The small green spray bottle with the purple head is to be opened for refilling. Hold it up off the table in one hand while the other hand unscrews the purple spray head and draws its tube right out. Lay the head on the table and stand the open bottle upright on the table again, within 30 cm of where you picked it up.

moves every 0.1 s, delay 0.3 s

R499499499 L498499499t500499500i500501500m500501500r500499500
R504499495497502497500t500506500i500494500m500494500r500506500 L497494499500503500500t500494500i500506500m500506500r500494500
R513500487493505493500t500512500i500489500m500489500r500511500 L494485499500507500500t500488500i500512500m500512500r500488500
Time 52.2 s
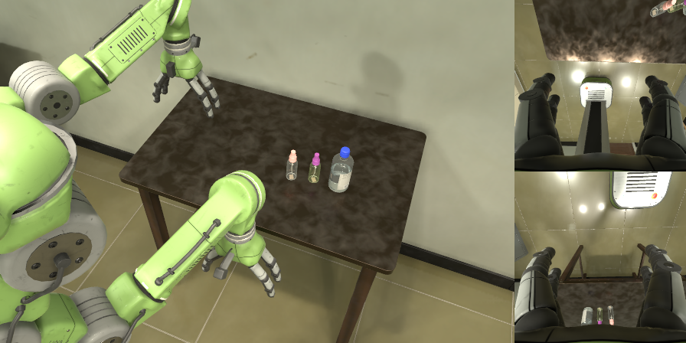C548 R493706363500600500408500539126t518426647i518574647m482574647r482426647e436669317 L458674463500600500592500461126t518574647i518426647m482426647r482574647e403627410

R524501478488509488500i500489500m500489500r500511500e504498503 L491474499500512500500t500488500i500512500m500512500r500488500e499494501
R535501469483513484500t500509499i500489499m500489499r500511499e506499505 L489464499500517500500t500491500i500511500m500511500r500489500
R540497464480515480500t500506500i500489500m500489500r500511500 L489461499500518500500t500494500i500511500m500511500r500489500
R541491464478515478500t500505500i500489500m500489500r500511500 L489465499500516500500t500495500i500511500m500511500r500489500
R539485466478513476500t500506500i500488500m500488500r500512500 L491474499499512500500t500495500i500511500m500511500r500489500
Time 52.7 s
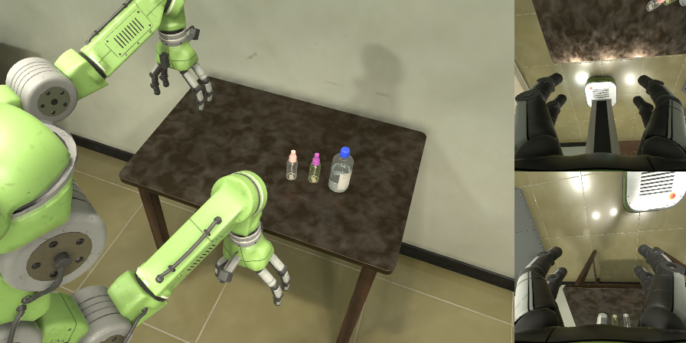C548 R504707354514598483415520548107t518439647i518561647m482561647r482439647e438668318 L455664463500600500584500446105t518561647i518440647m482440647r482560647e402623410

R537480467479512475500t500507500i500489500m500489500r500511500 L493480499499508500500t500494500i500511500m500511500r500489500
R534474471479510475500t500508500i500489500m500489500r500511500 L495488499500505500500t500493500i500511500m500511500r500489500
R532467475479508475500t500508500i500488500m500488500r500512500 Lt500492500i500511500m500511500r500489500
R529461480479506474500t500508500i500488500m500488500r500512500 L498498499t500491500i500512500m500512500r500488500
R526458484479505473500t500509500i500488500m500488500r500512500 L498499499t500491500i500512500m500512500r500488500
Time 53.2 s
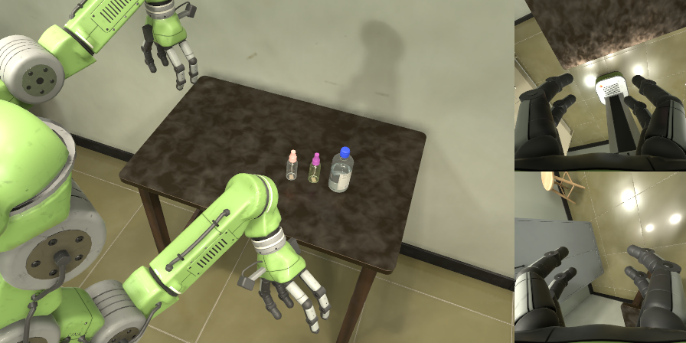C548 R526698335541571443446569548080t518449647i518545647m482545647r482455647e443671322 L452651463501600500572500430080t518552647i518456647m482456647r482544647e400613410

R523454490479503473500t500509500i500495500m500495500r500505500 Lt500491500i500512500m500512500r500488500
R520451497479501474500t500510500i500495500m500495500r500505500 Lt500490500i500505500m500505500r500495500
R517449505479499474500t500508500i500499500m500499500r500501500 Lt500488500i500505500m500505500r500495500
R515449511479497474500t500507499i500486497m500486497r500514497 Lt500488500
R512449517479495475500t500502500i500499500m500499500r500501500 Lt500496499i500509498m500509498r500491498
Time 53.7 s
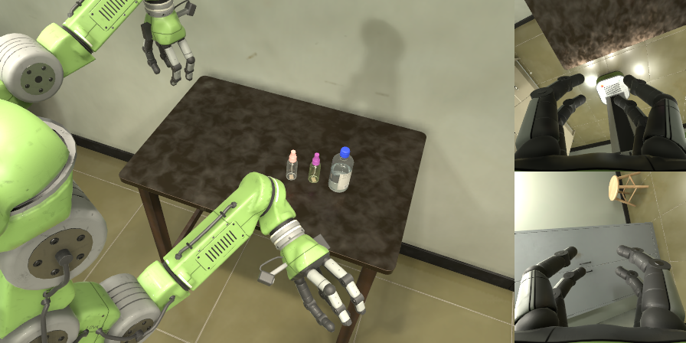C548 R541671328559516421493599515052t518464647i518531647m482531647r482469647e447673326 L452651463500600500572500430049t518536647i518471647m482471647r482529647e400613410

R509449523479493476500t500502500i500498500m500498500r500502500 Lt500489496i500521493m500521493r500479493
R505452531479491478500t500502500i500506501m500506501r500494501 L498499499t500497499i500504499m500504499r500496499
R503456537479490479500t500503500r500497500 Lt500498501i500494502m500494502r500506502
R501460541479489480500
R500463544479488482500i500501500m500501500r500499500
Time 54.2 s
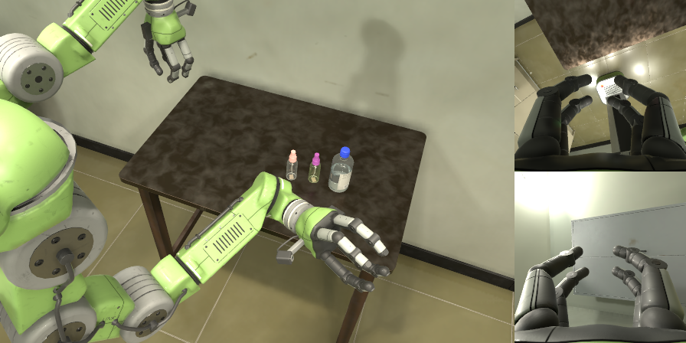C548 R547646338562467429532594484043t518468646i518527646m482527646r482473646e451674330 L452651463500600500572500430021t518523645i518486643m482486643r482514643e400613410

R498468548479487484500
R496474551478487486500 Li500499500m500499500r500501500
R494480554478486488500
R493483555479486489500
R493488556479486491500e504501504 Le499490500
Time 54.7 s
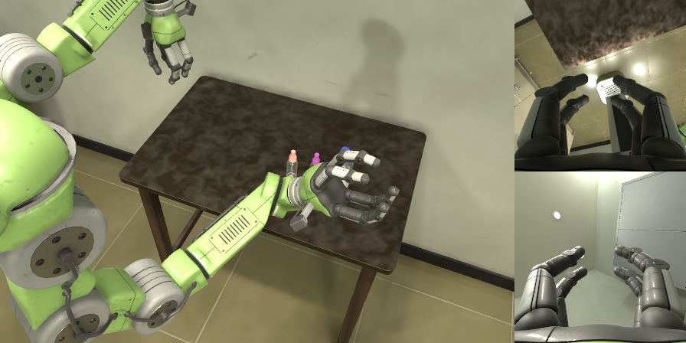C548 R548627363557427462563569464043t518471646i518530646m482530646r482471646e455675334 L452651463500600500572500430035t518525647i518474647m482474647r482526647e400613410

R492495557478486492500
R491501557478486493500
R491504557478487495500
R491508556478487496500
R491515555477488497500
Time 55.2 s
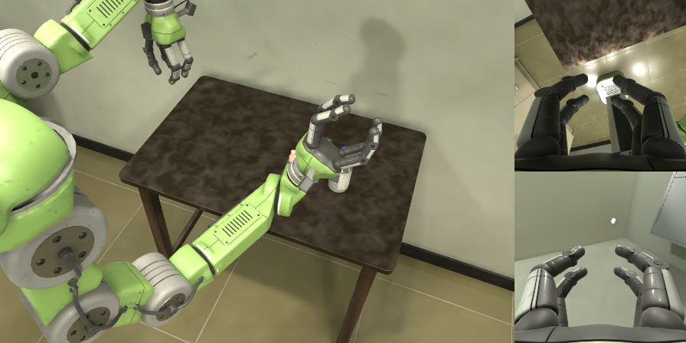C548 R544623398547413510583540461043t518471646i518530646m482530646r482471646e458675337 L452651463500600500572500430035t518525647i518474647m482474647r482526647e399610409

R492520553477488498500
R492523552476489499500
R492527549476490500500
R492533546476491501500
R493537543475492502500
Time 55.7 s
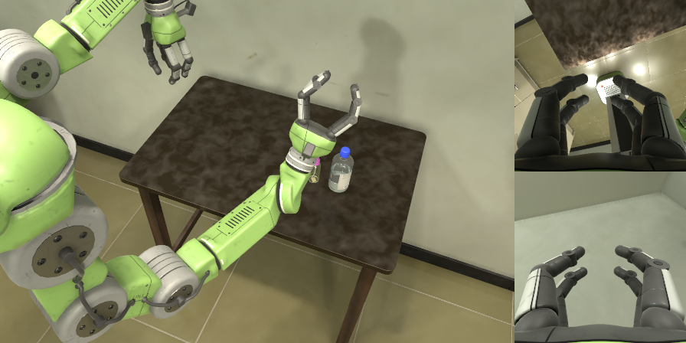C548 R540631425538422549591523466043t518471646i518530646m482530646r482471646e461673340 L452651463500600500572500430035t518525647i518474647m482474647r482526647e399610409

R494539541475493503500
R496543537475494503500
R497547532474496503500
R499550527473497503500
R501551523473499503500
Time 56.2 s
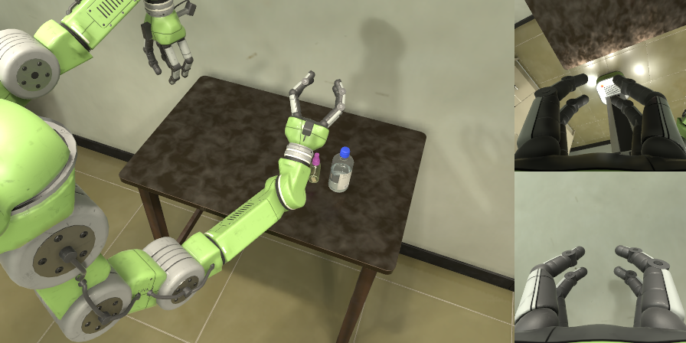C548 R537655451532455584595512471043t518471646i518530646m482530646r482471646e463671343 L452651463500600500572500430035t518525647i518474647m482474647r482526647e399610409

R503549517475501503500
R503542510478501502500
R503532506482501501500
R502524504486502501500
R501514502492501501500
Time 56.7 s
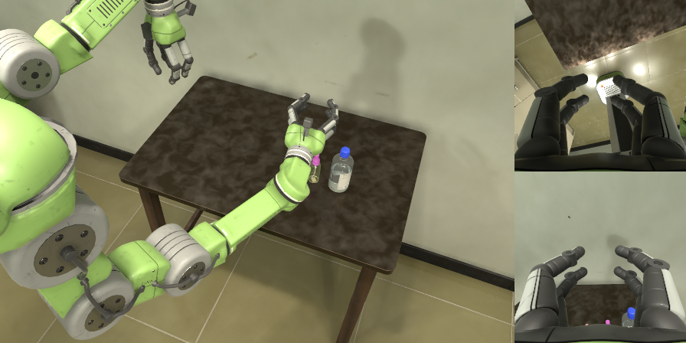C548 R539681460533495594595503468043t518471646i518530646m482530646r482471646e466665347 L452651463500600500572500430035t518525647i518474647m482474647r482526647e399610409

R499505500496500500500
hold
hold
hold
hold
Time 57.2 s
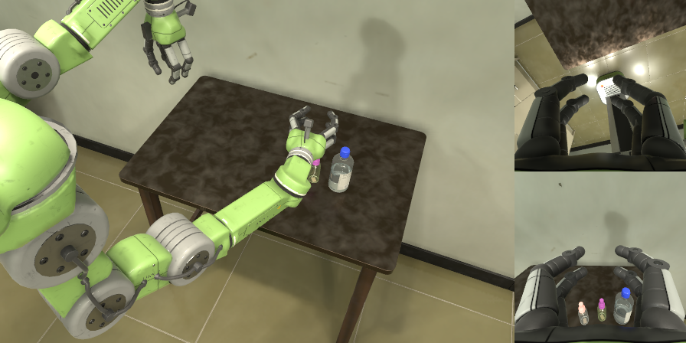C548 R540687461534505594594500466043t518471646i518530646m482530646r482471646e467662349 L452651463500600500572500430035t518525647i518474647m482474647r482526647e399610409

hold
R498498499 L497499499
L496498498
R497498499
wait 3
R499499499 L498500499
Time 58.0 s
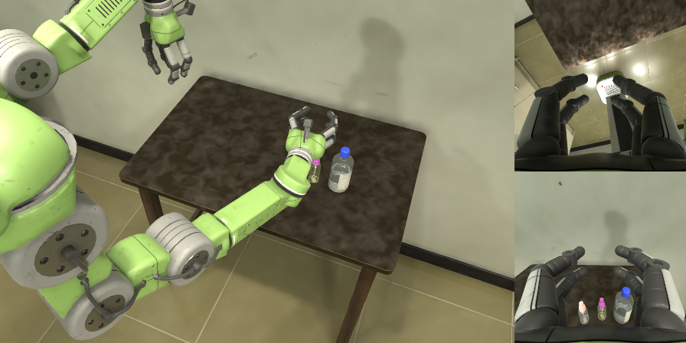C548 R540687461534505594594500466043t518471646i518530646m482530646r482471646e467661348 L451651462500600500572500430035t518525647i518474647m482474647r482526647e399610409

R499502499e503498503 L498503499
R499506499e502501503 L498508499e502508503
R498510499e502507503 L498511499e502511503
R498512499e501510502 L498512499e502512502
R499509500e501510502 L498509499e502510502
R499509500e501510502 L498509499e502510502
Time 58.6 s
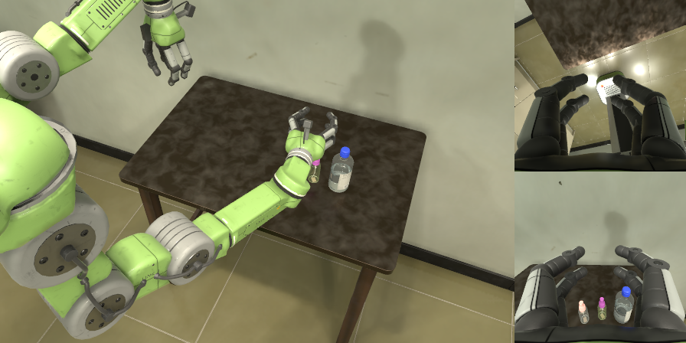C548 R540690461534505594594500466043t518471646i518530646m482530646r482471646e468662349 L451654462500600500572500430035t518525647i518474647m482474647r482526647e399613409

R498509499e501510501 L498509499e502510502
R498509499e500510501 L498509499e502510502
R498509499e501510501 L498510499e502510502
R499508499e501510501 L498509499e502509502
R499509499e501510501 L498509499e501509502
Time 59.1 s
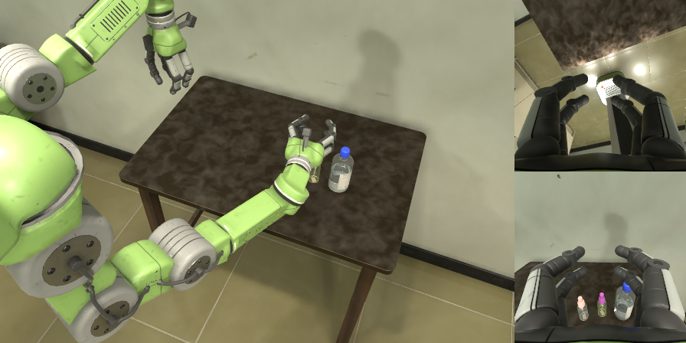C548 R540696461534505594594500466043t518471646i518530646m482530646r482471646e468668349 L451660463500600500572500430035t518525647i518474647m482474647r482526647e399619409

R499509499e501510501 L498509499e501510502
R498510499e501510502 L498510499e501511502
R498509499e501510502 L498510499e502510502
R498509500e501510502 L497510498e501510502
R499508500e501510502 L498509498e501510502
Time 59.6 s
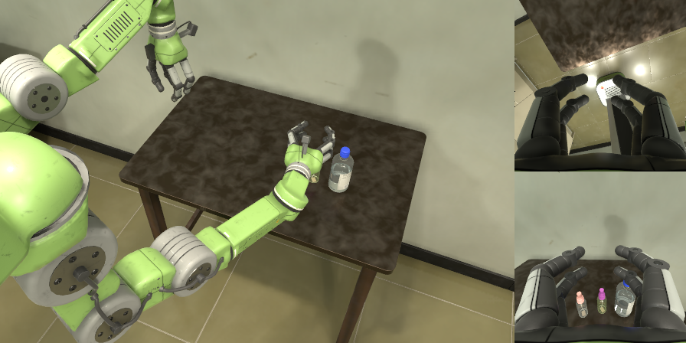C548 R540701461534505594594500466043t518471646i518530646m482530646r482471646e468674349 L451665463500600500572500430035t518525647i518474647m482474647r482526647e399625409

R499509499e501510501 L498509499e502510503
R499509499e501510501 L498510499e502510503
R498509499e501510501 L498510499e502510502
R498507499e500509501 L498509499e502509502
R498507499e501508501 L498507499e502507502
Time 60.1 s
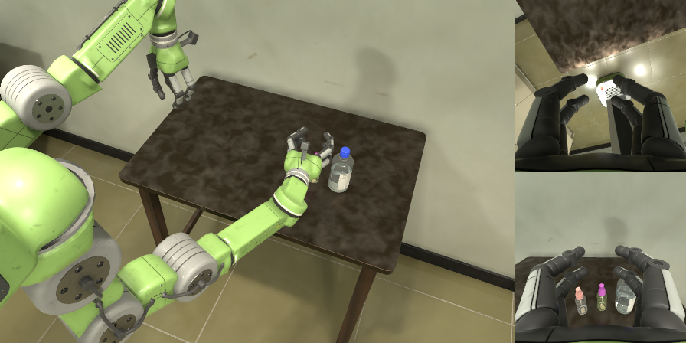C548 R540707461534505594594500466043t518471646i518530646m482530646r482471646e468679349 L451671462500600500572500430035t518525647i518474647m482474647r482526647e399630409

R499506499e501508502 L498506499e502507502
R499507500e501509502 L498508499e502508502
R499509500e501510502 L498510499e502510502
R498510499e501511501 L498511499e502511502
R498509499e500510501 L498509499e502510502
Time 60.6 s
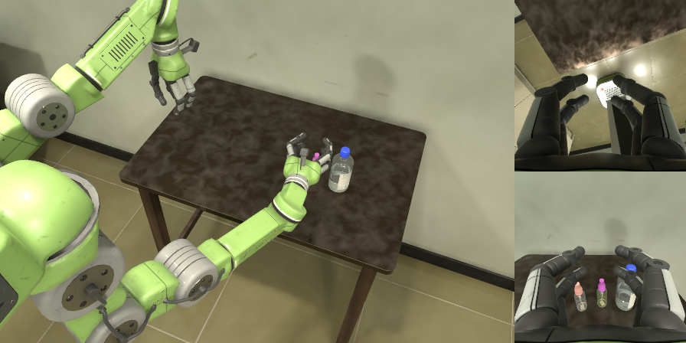C548 R540711461534505594594500466043t518471646i518530646m482530646r482471646e468684349 L451675462500600500572500430035t518525647i518474647m482474647r482526647e399635409

R499509499e501509501 L498509499e502509502
R499508499e501509502 L498508499e502509502
R499508499e501510501 L498509499e502510502
R499509499e501510501 L498510499e502510502
R498509500e501510501 L498509499e502509502
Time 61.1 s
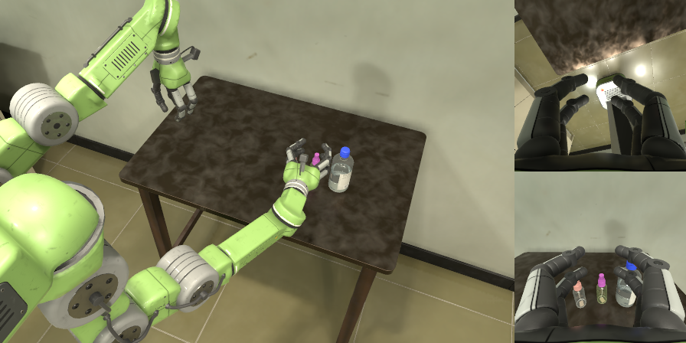C548 R540717461534505594594500466043t518471646i518530646m482530646r482471646e468689349 L451681463500600500572500430035t518525647i518474647m482474647r482526647e399640409

R498509500e501510501 L498509499e502510502
R498508499e501509501 L498508499e502509502
R499507499e501508501 L498508499e502508502
R499507499e501509501 L498508499e502509502
R499508499e501509501 L498509499e502509502
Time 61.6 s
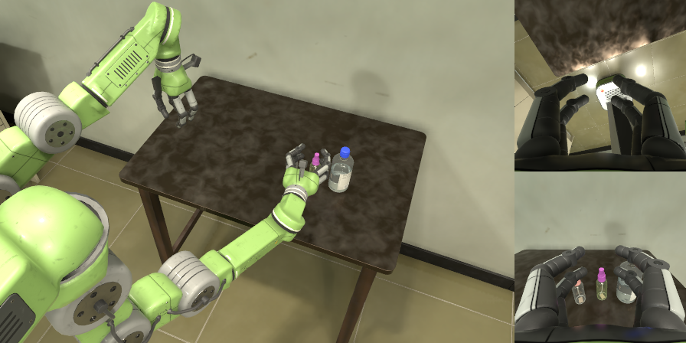C548 R540722461534505594594500466043t518471646i518530646m482530646r482471646e468695349 L451686463500600500572500430035t518525647i518474647m482474647r482526647e399646409

R499507499e501508501 L498508499e502508502
R499506500e501507501 L498507499e502507502
R498506500e501508501 L498507499e502507502
R498508499e501509501 L498508499e502509502
R499508499e501509501 L498508499e502509502
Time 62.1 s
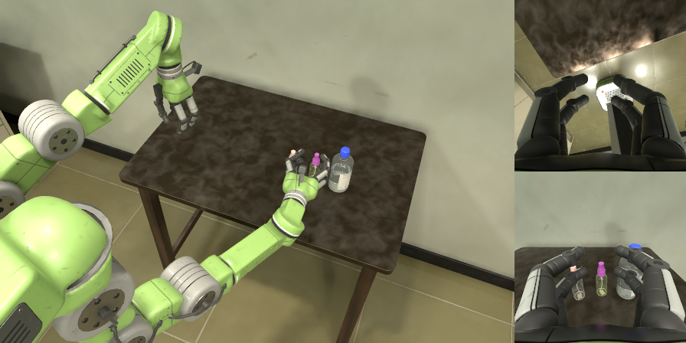C548 R540727461534505594594500466043t518471646i518530646m482530646r482471646e468699349 L451691463500600500572500430035t518525647i518474647m482474647r482526647e399650409

R499509499e501509501 L498509499e502509502
R499507500e501508501 L498508499e502508502
R498508499e501509501 L498509499e502509502
R498507499e500508501 L498508499e502508502
R499507499e501508501 L498507499e502507502
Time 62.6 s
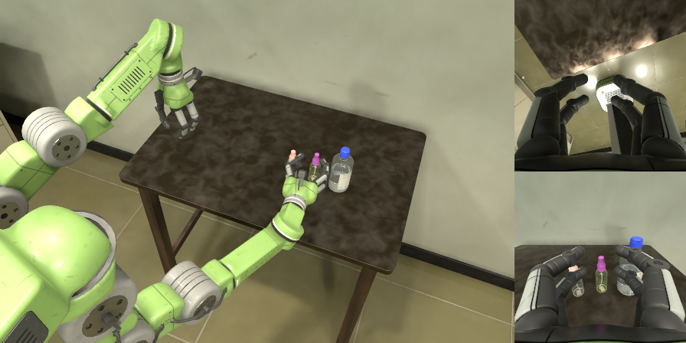C548 R540732461534505594594500466043t518471646i518530646m482530646r482471646e468704349 L451696463500600500572500430035t518525647i518474647m482474647r482526647e399655409

R499507500e501508502 L499507499e502508502
R499507499e501508501 L499508499e502508502
R499506499e500507501 L498507499e502507502
R499505499e500507501 L498505499e501507502
R498506500e501508501 L498507498e502508502
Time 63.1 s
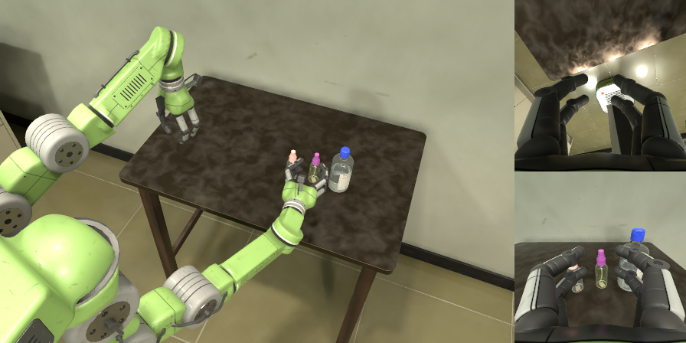C548 R540736461534505594594500466043t518471646i518530646m482530646r482471646e468709349 L451700463500600500572500430035t518525647i518474647m482474647r482526647e399659409

R498507500e501508501 L498508499e502509502
R499507499e501508501 L498508499e502508502
R499507499e501508501 L498507499e502507502
R499507499e501508501 L498508499e502508502
R499507500e501508501 L498508499e502508502
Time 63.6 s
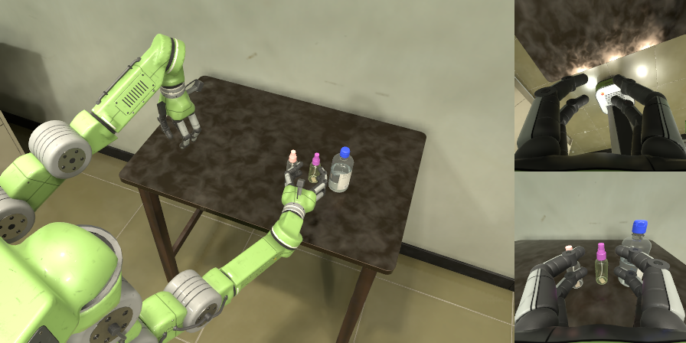C548 R540740461534505594594500466043t518471646i518530646m482530646r482471646e468713349 L451704462500600500572500430035t518525647i518474647m482474647r482526647e399664409

R499507500e501508501 L498508499e502508502
R498507499e500508501 L499507499e502508502
R498507499e500508501 L499507499e502507502
R499506499e501507501 L498506499e502507502
R499506500e501507501 L498506499e501507502
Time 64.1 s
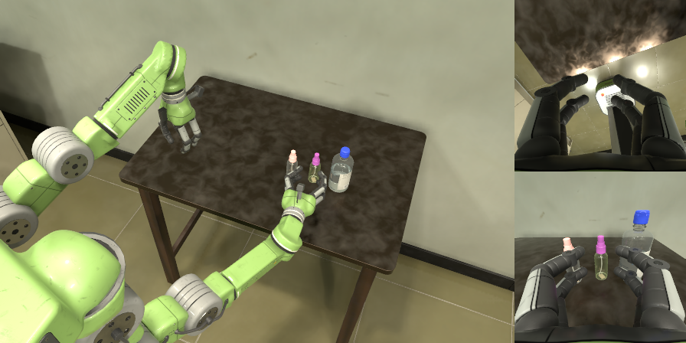C548 R540745461534505594594500466043t518471646i518530646m482530646r482471646e468717349 L451709462500600500572500430035t518525647i518474647m482474647r482526647e399668409

R499506500e501507501 L498507499e501507502
R499506499e500507501 L498507499e502507502
R499505499e500507501 L498507499e502507502
R499505499e500507501 L498506499e502507502
R499506499e501507501 L498506499e502507502
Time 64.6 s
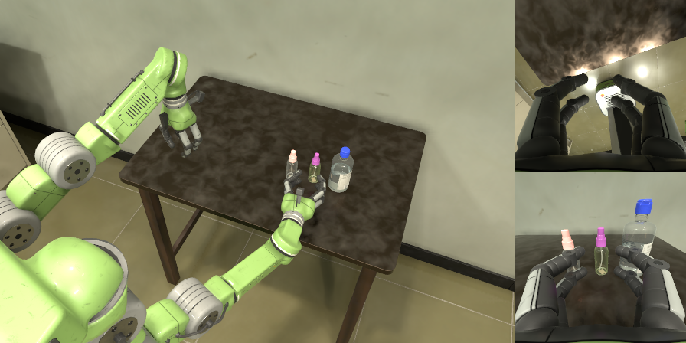C548 R540749461534505594594500466043t518471646i518530646m482530646r482471646e468721349 L451713462500600500572500430035t518525647i518474647m482474647r482526647e399672409

R499506499e501507501 L499506499e502507502
R499506500e501507501 L499507499e502507502
R498505500e500507501 L498506499e502506502
Re500505501 Le501503502
hold
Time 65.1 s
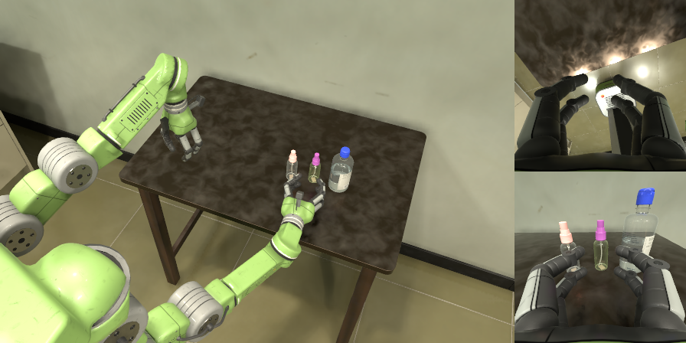C548 R540752461534505594594500466043t518471646i518530646m482530646r482471646e468725349 L451716462500600500572500430035t518525647i518474647m482474647r482526647e399676409

hold
R499499499
hold
R500500500
R501502504500501500500
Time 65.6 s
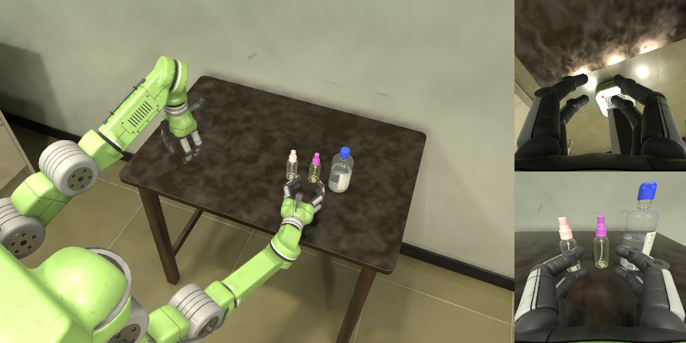C548 R540753461534505594594500466043t518471646i518530646m482530646r482471646e467726349 L451717462500600500572500430035t518525647i518474647m482474647r482526647e399677409

R503504510
R505506517500501500500
R508507523500501500500
R509505526
R509501526
R507499521
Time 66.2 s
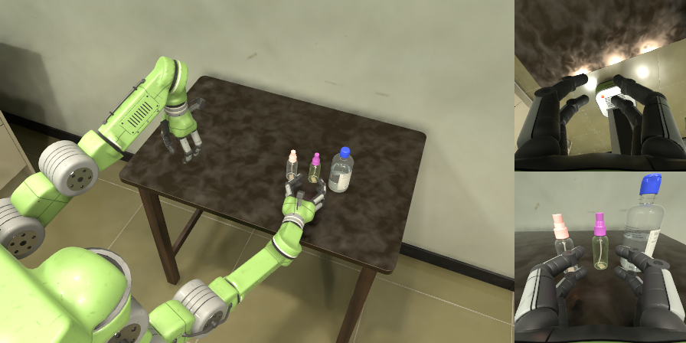C548 R542756468535505594594500465043t518471646i518530646m482530646r482471646e472727355 L451717462500600500572500430035t518525647i518474647m482474647r482526647e399677409

R504498514
R501498507
hold
R499499499
hold
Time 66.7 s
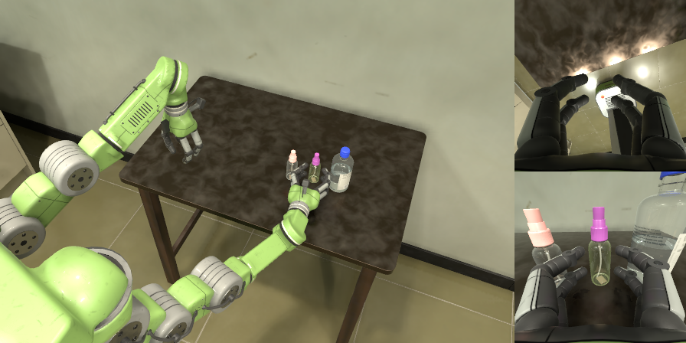C548 R546757478535505594594500465043t518471646i518530646m482530646r482471646e478722365 L451717462500600500572500430035t518525647i518474647m482474647r482526647e399677409

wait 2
R498497498t500502500i500497500m500497500r500502500
Rt500505500i500495500m500495500r500505500
hold
Rt500505500i500495500m500495500r500505500
Rt500505500i500495500m500495500r500505500
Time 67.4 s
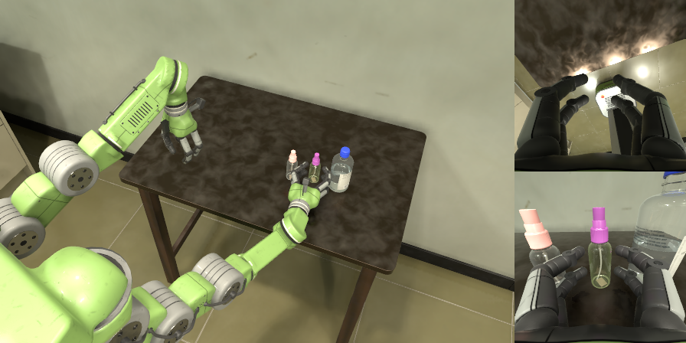C548 R546757478535505593594500465041t518472646i518528646m482529646r482471646e478722365 L451717462500600500572500430035t518525647i518474647m482474647r482526647e399677409

Rt500505500i500495500m500495500r500505500
Rt500501500i500499500m500499500r500501500
Rt500509497i500486496m500486496r500513496
Rt500518493i500473489m500473489r500526489
Rt500525488i500464482m500464482r500535482
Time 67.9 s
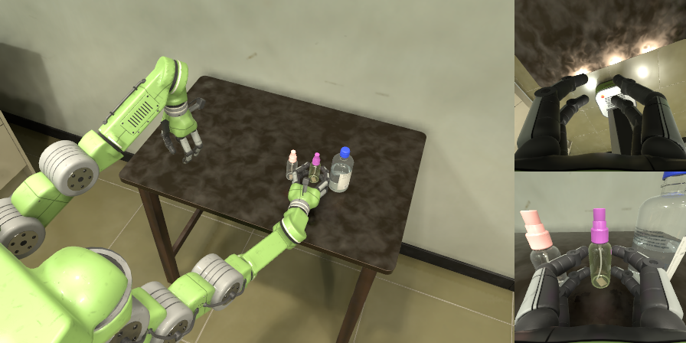C548 R546757478535505593594500465031t518477647i518524647m482524647r482477647e478722365 L451717462500600500572500430035t518525647i518474647m482474647r482526647e399677409

R499497499i500466483m500466483r500534483
R498490498t500524489
R497482494
R492479482
R486479470
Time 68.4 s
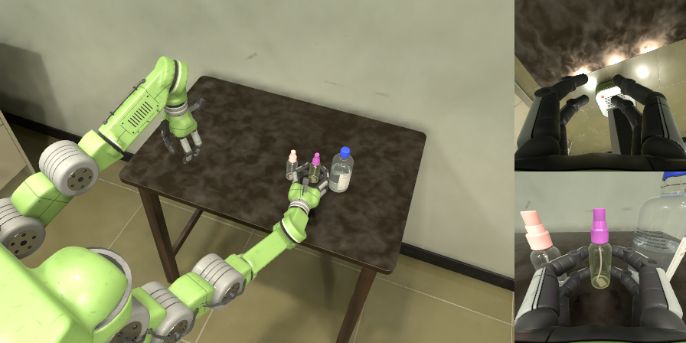C548 R546755478535505593594500465027t518479646i518522646m482521646r482479646e478722365 L451717462500600500572500430035t518525647i518474647m482474647r482526647e399677409

R478483466500497500500
R472485472501492500500e481502472
R467492483501487500500
R463496494501483499500
R461498500501481499500
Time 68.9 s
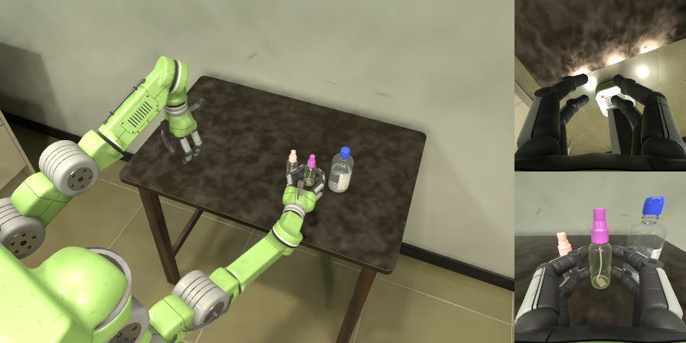C548 R538747465531506595595500469027t518479646i518522646m482521646r482479646e468721351 L451717462500600500572500430035t518525647i518474647m482474647r482526647e399677409

R460498501500481500500
R460498500500481500500
R460497500500481500500
R460497500501481500500
R461497501501480500500
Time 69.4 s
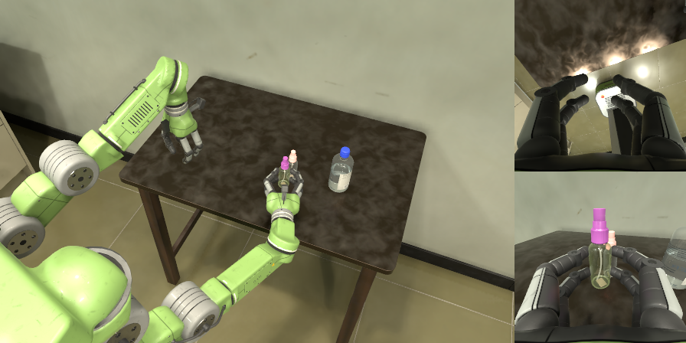C548 R517746464501506600600500499027t518479646i518522646m482521646r482479646e466721347 L451717462500600500572500430035t518525647i518474647m482474647r482526647e399677409

R461497501500480500500
R460497501500481500500
R459498501500481500500
R460497501500481500500
R460497501500480500500
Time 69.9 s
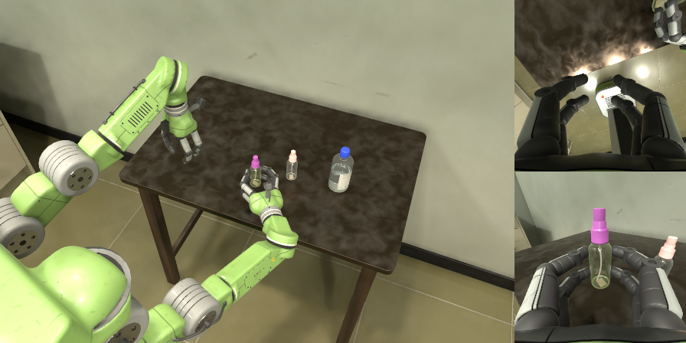C548 R496745464468505595595500532027t518479646i518522646m482521646r482479646e467720349 L451717462500600500572500430035t518525647i518474647m482474647r482526647e399677409

R460498501500480500500
R460497502501481500500
R460497502501481500500
R460497502500481500500
R461497501500482499500 L499500499
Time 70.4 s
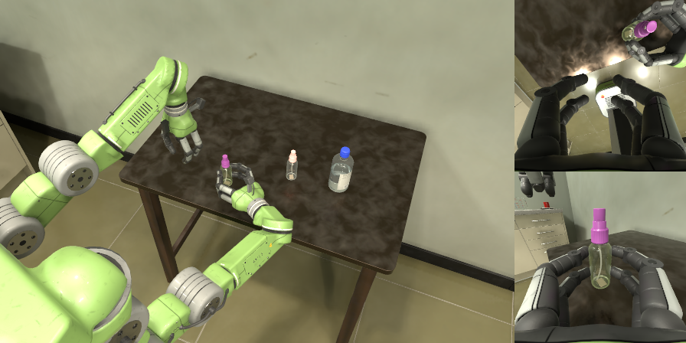C548 R473744465436505576577500564027t518479646i518522646m482521646r482479646e468718356 L451717462500600500572500430035t518525647i518474647m482474647r482526647e399677409

R467498501500485499500 L500506499
R477498500500489500500 L501513499
R488498500500494500500e501505508 L501521499e501507501
R495499499 L501526499
L500523499500500500500
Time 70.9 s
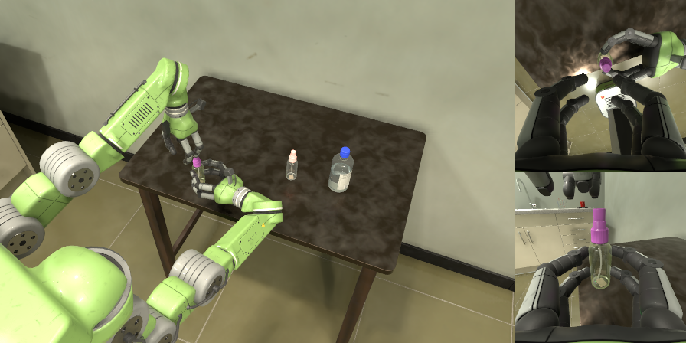C548 R457743465419505558558500581027t518479646i518522646m482521646r482479646e469716366 L451720462500600500572500430035t518525647i518474647m482474647r482526647e399679409

L499516499
L498509499
hold
hold
hold
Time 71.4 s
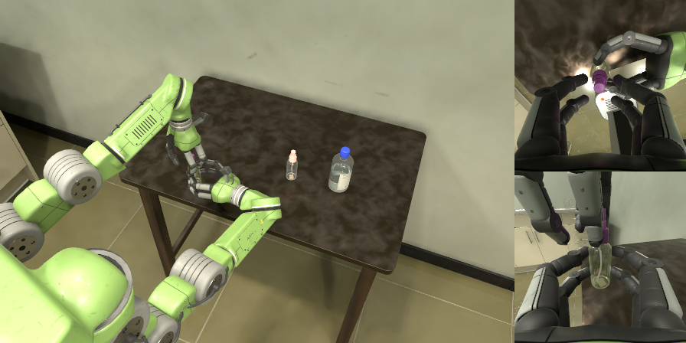C548 R456743465418505557557500582027t518479646i518522646m482521646r482479646e469718366 L452731462500600500572500430035t518525647i518474647m482474647r482526647e399684408

hold
Lt500499500i500501500m500501500r500499500
Lt500495498i500507498m500507498r500493498
L498500499t500497500i500503500m500503500r500497500
Lt500493500i500507500m500507500r500493500
Lt500490501i500510501m500510501r500490501
L499499500t500495500i500504500m500504500r500496500
Lt500490496i500515494m500515494r500485494
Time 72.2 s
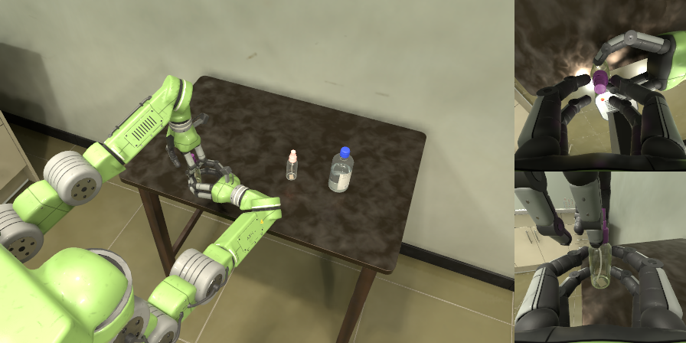C548 R456743465418505557557500582027t518479646i518522646m482521646r482479646e469718366 L452731462500600500572500430024t518520647i518480647m482480647r482520647e399685408

Lt500481490i500529485m500526486r500474486
L499499499500499500500t500474485i500538477m500534479r500466479
L499499498500493500500m500525484r500475484
L500499497500486500500t500473486i500538477m500525484r500475484
L501499497500482500500m500525485r500475485
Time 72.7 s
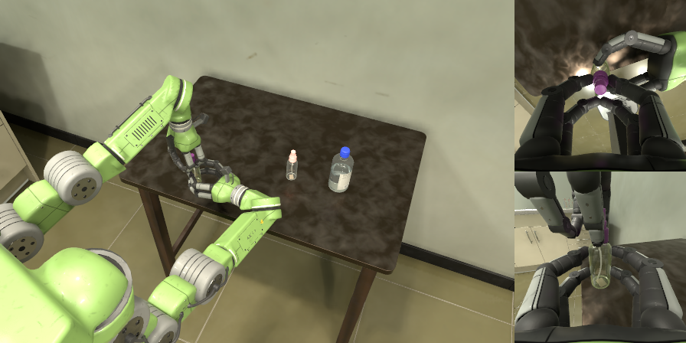C548 R456743465418505557557500582027t518479646i518522646m482521646r482479646e469718366 L452731463500600500573500432016t519515646i518484646m482495641r482505641e399685409

L501499498500481500500t500474487
L501498498500481499500
R499499500500500500500 L501498498500480500500
L501499498500480500500
Rt500523490i500466483r500532485 L502499498500481500500
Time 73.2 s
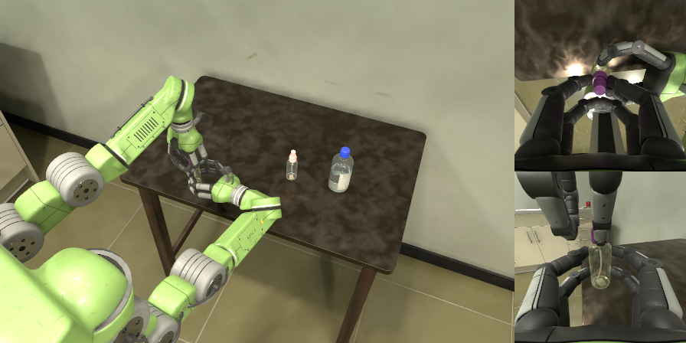C548 R456743465418505556556500583027t518479646i518522646m482521646r482479645e469717366 L453731462500600500590500455015t517515645i518484646m482495642r482505642e400686409

L502499498500481500500
L502498498501480500500
L501498498501480500500
L501499498500482499500
L500499499500489499500
